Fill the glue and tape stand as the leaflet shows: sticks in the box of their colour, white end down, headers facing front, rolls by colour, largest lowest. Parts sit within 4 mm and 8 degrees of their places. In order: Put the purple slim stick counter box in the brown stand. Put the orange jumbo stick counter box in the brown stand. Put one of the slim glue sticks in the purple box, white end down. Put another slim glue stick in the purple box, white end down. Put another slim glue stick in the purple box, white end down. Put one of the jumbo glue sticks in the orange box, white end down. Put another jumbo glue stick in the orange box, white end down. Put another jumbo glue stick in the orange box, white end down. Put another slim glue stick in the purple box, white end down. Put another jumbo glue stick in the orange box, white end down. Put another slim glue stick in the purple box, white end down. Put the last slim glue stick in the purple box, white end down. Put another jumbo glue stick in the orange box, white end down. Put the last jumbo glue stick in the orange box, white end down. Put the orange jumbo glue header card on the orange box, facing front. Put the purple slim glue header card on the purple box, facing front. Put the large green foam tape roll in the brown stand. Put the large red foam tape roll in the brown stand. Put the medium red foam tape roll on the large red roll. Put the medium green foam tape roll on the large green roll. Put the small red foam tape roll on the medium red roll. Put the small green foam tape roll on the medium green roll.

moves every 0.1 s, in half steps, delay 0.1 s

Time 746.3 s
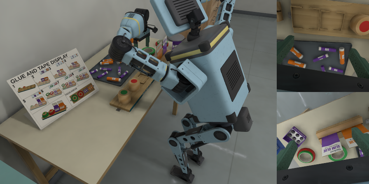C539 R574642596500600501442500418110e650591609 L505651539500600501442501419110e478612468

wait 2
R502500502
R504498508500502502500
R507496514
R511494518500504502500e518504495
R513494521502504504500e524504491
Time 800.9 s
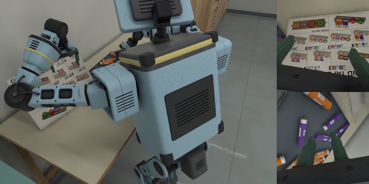C539 R465675552440579490435444449030e574624550 L410632462489598517415499447110e391621393

R477518517526474495500
R477520517528474495500
R477522515526476493500
R477522515526474493500
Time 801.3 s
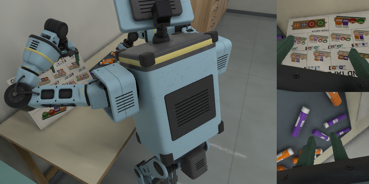C539 R460679556445583495445459427030e566625549 L410632462489598517415499447110e391621393

R477524517526474493500
R477526517524474491500
R477528515524474491500e455502486
R477530515522474493500e457504486
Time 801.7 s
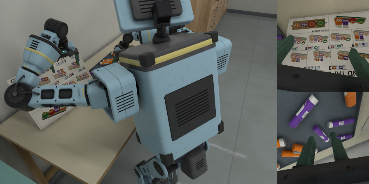C539 R455684560450587501460478411030e557626546 L410632462489598517415499447110e391621393

R477528515522476493500
R481528513520478491500
R486520511514482493500
R490514506508488496500
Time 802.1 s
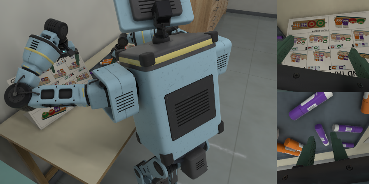C539 R450690563455589507477495403030e548628543 L410632462489598517415499447110e391621393

hold
R500502500502500500500
hold
R500500502
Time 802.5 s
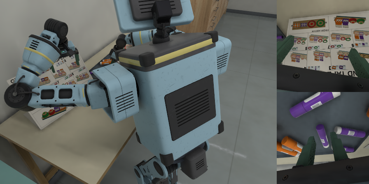C539 R449692564457590508482500402030e545629542 L410632462489598517415499447110e391621393

hold
R498500500
R494502500500500506500
R492506502503500512500
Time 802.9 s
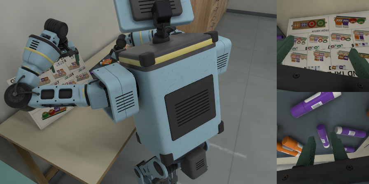C539 R449692564457590508481500402030e545629542 L410632462489598517415499447110e391621393

R490508504503500516500
R488508505503500520500
R488508505505500520500
R488508507505500518500
